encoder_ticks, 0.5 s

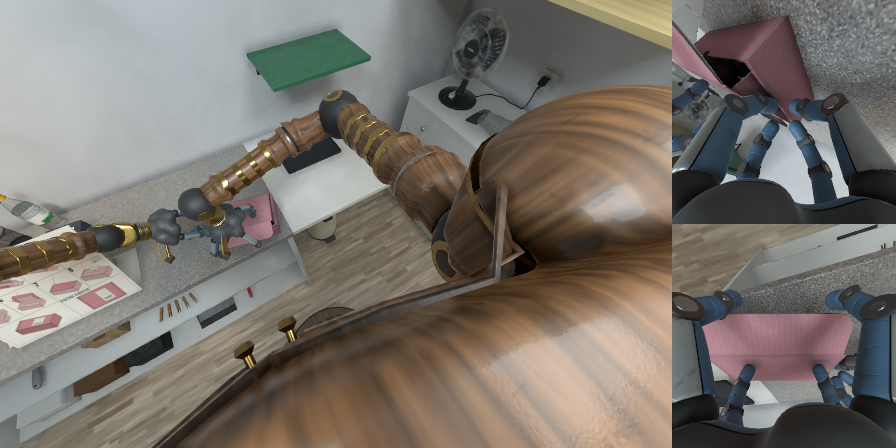R joints 12 77 -107 103 62 -81 66, 578 96 106, 19 -5 -98, 85 51 14, 147, tips 0 -83 179, 82 0 179, 0 83 179, -83 0 179. L joints 47 91 -138 89 9 26 60, 707 191 92, 20 -75 -63, -17 61 -78, 28, tips 0 24 179, 25 0 179, 0 -24 179, -24 0 179. Torso joints 524. Base. Camera 92 -31 849, 40 -24 -88, -51 -86 0
2187,2922,835,3216,2756,1126,2800,147,0,-83,179,82,0,179,0,83,179,-83,0,179,2581,3082,479,3056,2152,2348,2725,28,0,24,179,25,0,179,0,-24,179,-24,0,179,524,0,0,2048

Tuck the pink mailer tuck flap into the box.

2191,2933,844,3207,2756,1121,2784,146,0,-83,179,82,0,179,0,83,179,-83,0,179,2579,3080,474,3057,2147,2336,2721,28,0,24,179,38,27,182,0,-24,179,-24,0,179,523,0,0,2048
